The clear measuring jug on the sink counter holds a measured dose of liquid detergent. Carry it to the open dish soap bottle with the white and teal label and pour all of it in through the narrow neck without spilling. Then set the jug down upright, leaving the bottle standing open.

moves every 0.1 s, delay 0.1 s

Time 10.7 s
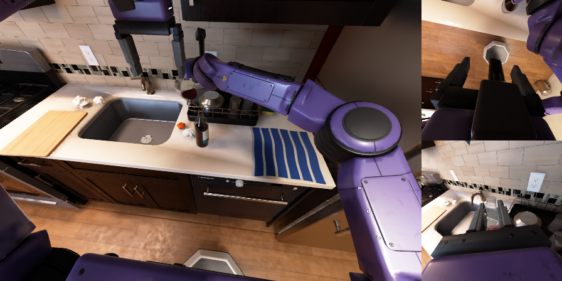C549 R477560400456525586589500545026e563548296 L472541337500600500599500488094e417517280

hold
hold
hold
R502497497503500501500
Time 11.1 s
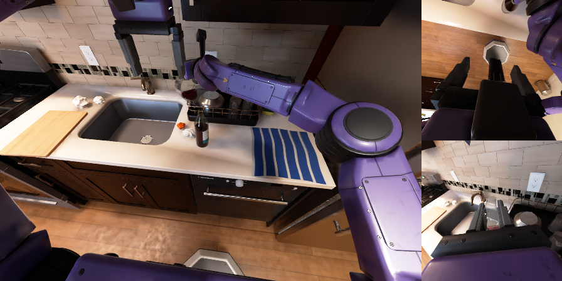C549 R477561400456524587589500545026e564548296 L472541337500600500599500488094e417517280

R503495495506500501500
R505493492508501503500
R505492490509500504500
R505492489509500505500
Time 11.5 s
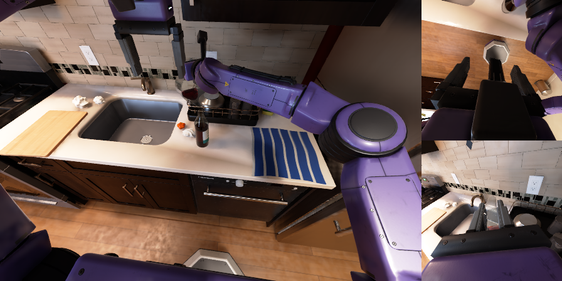C549 R478560399456519588589499545026e566549296 L472541337500600500599500488094e418517280

R506492488510500505500
R505492488510500505500
R506492488510500505500
R505492489509500504500
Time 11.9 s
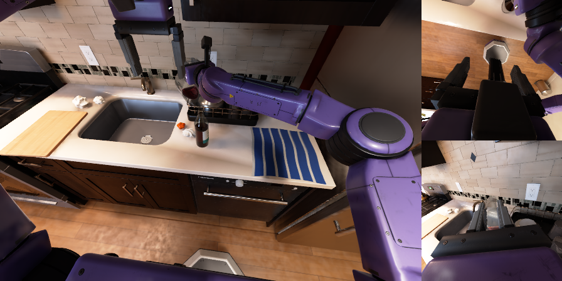C549 R480557395456507589590499544026e572553297 L472541337500600500599500488094e417517280

R505493490508500504500
R504494492506500503500
R503496494505500502500e505503500
R502497496
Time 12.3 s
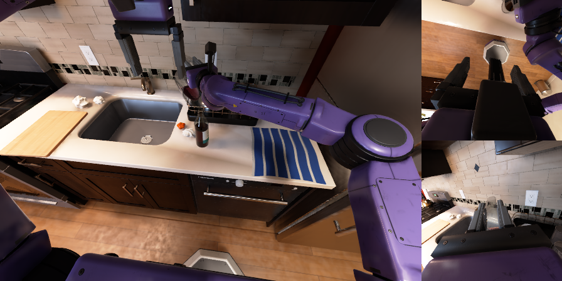C549 R482555392456496590590499544026e577556297 L472541337500600500599500488094e417517280

R501498497502500501500
hold
R500498498502500501500
R501498498
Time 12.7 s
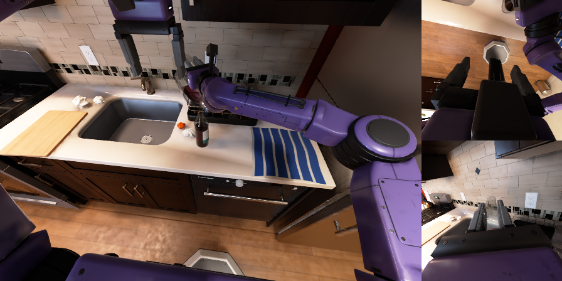C549 R480555390456493590590499544026e575557295 L470542336500600500599500488094e415518280

R501499498502500501500
R501499498
R501499498
R501498498501500501500
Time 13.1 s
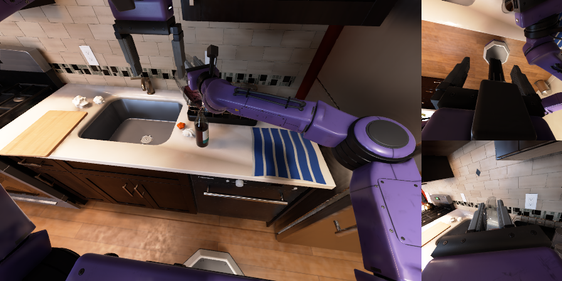C549 R481555389456492590590499544026e576558295 L470542336500600500599500488094e415518280

R501498498502500501500
R501498498
R501498498
R501498498501500501500
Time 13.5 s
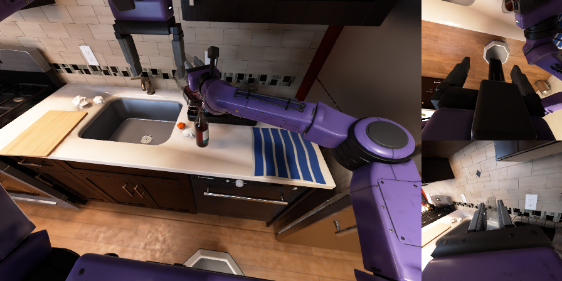C549 R481555389456490589590499544026e576559295 L470542336500600500599500488094e415518280

R501498498502500501500
hold
R501498498
R501498498501500500500
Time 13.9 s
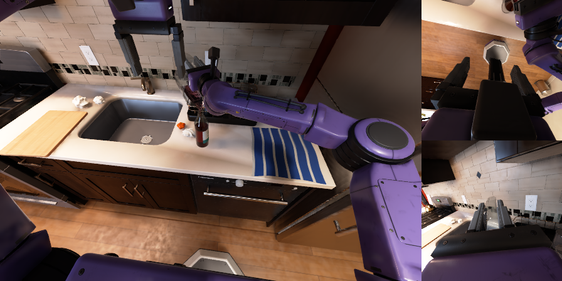C549 R481555388456488589590499544026e577559295 L470542336500600500599500488094e415518280

hold
R501499498502500501500
R500499498
R500499498
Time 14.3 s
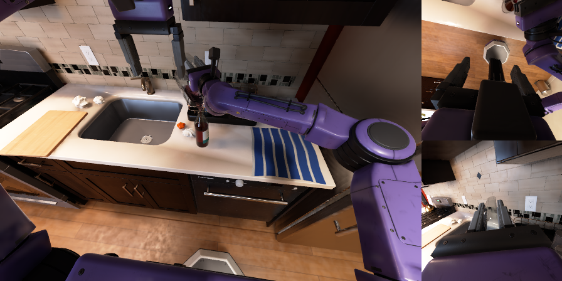C549 R482554388457487589590499544026e577560295 L470542336500600500599500488094e415518280

R500498498501500501500
R501498498
R501498498502500501500
R501499498
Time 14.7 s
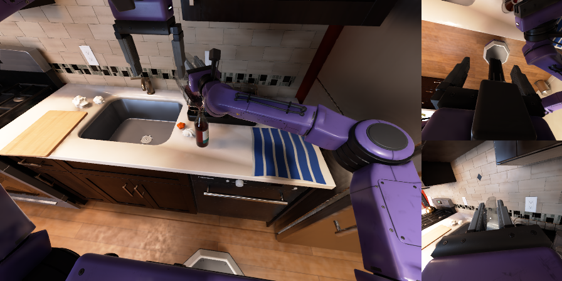C549 R482554387457486589590500544026e578560295 L470542336500600500599500488094e415518280

R501499498
R501499498
R501498498502500500500
hold
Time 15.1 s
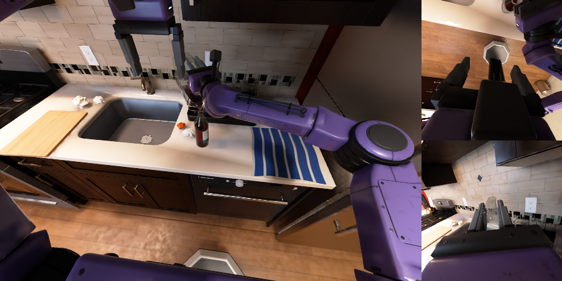C549 R482554387457485589590500544026e578561295 L470542336500600500599500488094e415518280

hold
hold
hold
hold
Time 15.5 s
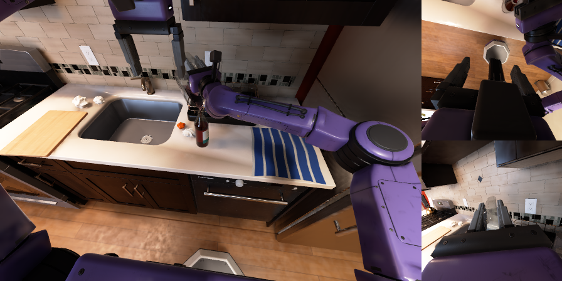C549 R482554387457483589590499544026e578561295 L470542336500600500599500488094e415518280

hold
hold
R500499499500500501500
R500499498
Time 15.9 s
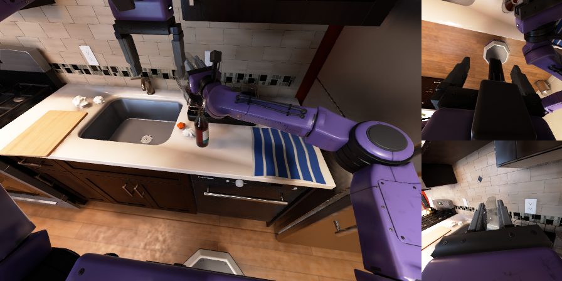C549 R482554387457483589590499544026e578561295 L470542336500600500599500488094e415518280

R501499498501500501500
R501499498
R501499498502500501500
R501498498
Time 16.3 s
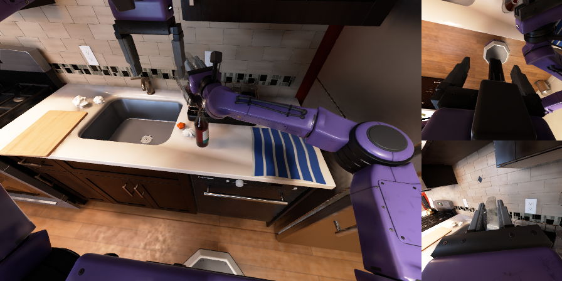C549 R482553386457482589590499544026e579562295 L470542336500600500599500488094e415518280

R501499498
R501498498501500500500
R501499498502500501500
R501498498
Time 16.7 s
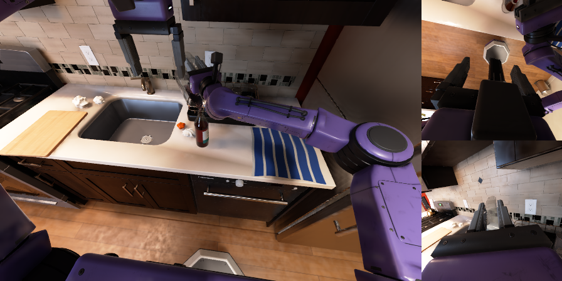C549 R483553386457481588590499544026e579562295 L470542336500600500599500488094e415518280

R500499498
R500498498
R500498498502500500500
R501498498
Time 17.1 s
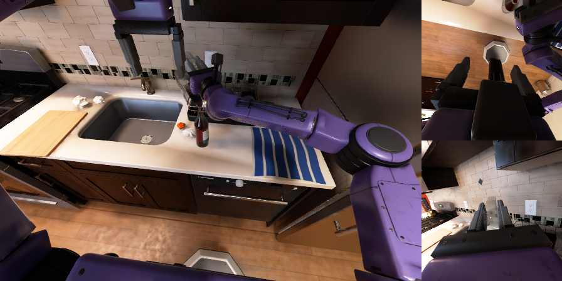C549 R483553385457480588590500544026e579563295 L470542336500600500599500488094e415518280

R501499498502500501500
R501499498
R501499497502500501500
R501498497
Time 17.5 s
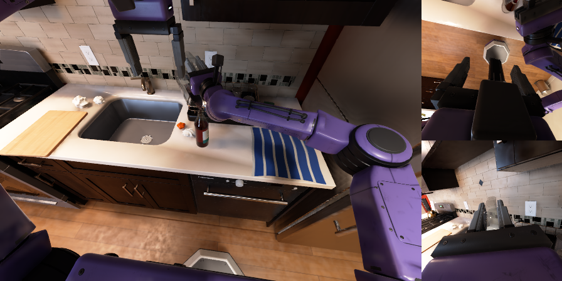C549 R483553385457478588590499544026e580564295 L470542336500600500599500488094e415518280

R501499497502499501500
R501498497
R501499498502500501500
R502499498502500501500
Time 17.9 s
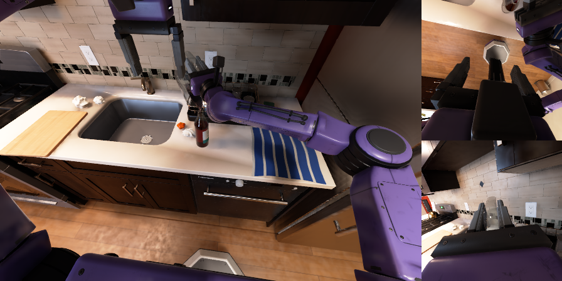C549 R483553384457476587590499544026e581564295 L470542336500600500599500488094e415518280

R502499497502500501500
R501498497502500501500
R501498497502500501500
R502498497502500501500
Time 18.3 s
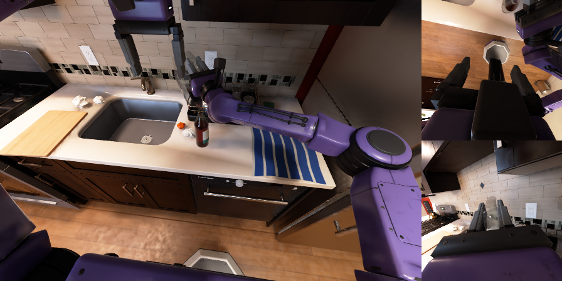C549 R484552383457474587590499544026e581565295 L470542336500600500599500488094e415518280

R502498497502500501500
R502499497502500501500
R501499497503500501500
R501499496503500501500
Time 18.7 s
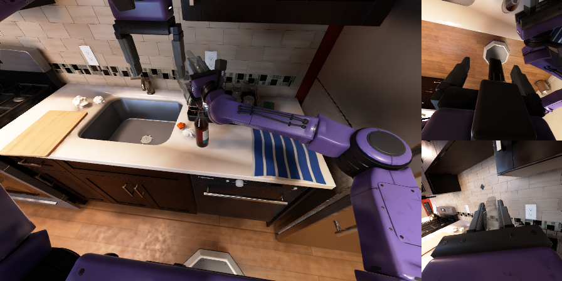C549 R484552382458472586590499544026e582566295 L470542336500600500599500488094e415518280

R501498496503500502500
R501498496
R502498496503500501500
R502498496503500501500
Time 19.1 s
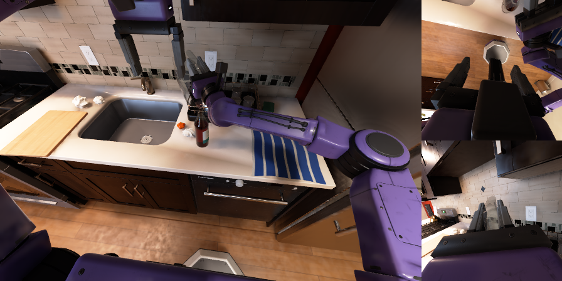C549 R485552381458469585590500544026e582567295 L470542336500600500599500488094e415518280

R502499496503500501500
R502499496503500502500
R502499496503500502500
R502498495503500502500
